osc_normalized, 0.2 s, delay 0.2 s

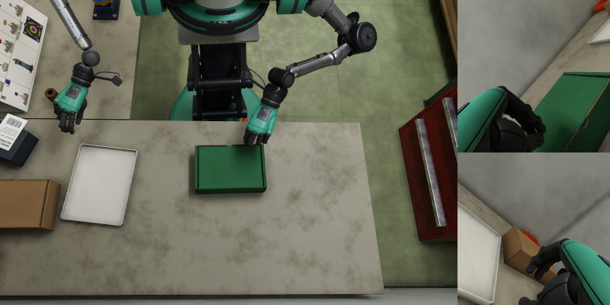R 354 -487 114, 40 -34 -85, 82 -29 49, 33, tips 15 23 125, 24 71 125, 6 71 126, -10 40 66, -21 39 60. L 451 72 123, 33 -16 -93, -80 47 -37, 0, tips 15 -41 124, 23 -50 125, 6 -49 125, -10 -41 60, -22 -40 55. Base. Camera 831 -54 1111, -33 5 -94, 7 100 3

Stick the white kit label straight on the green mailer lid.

[-0.139, -0.172, 0.068, -0.057, -0.090, -0.043, 0.31, 0.000, 0.000, 0.000, 0.000, 0.000, 0.000, 0.000, 0.000, 0.000, 0.000, 0.000, 0.000, 0.000, 0.000, 0.000, 0.097, 0.052, 0.006, 0.041, 0.057, -0.188, 1.00, 0.000, 0.000, 0.000, 0.000, 0.000, 0.000, 0.000, 0.000, 0.000, 0.000, 0.000, 0.000, 0.000, 0.000, 0.000, 0.000, 0.000, 0.000]
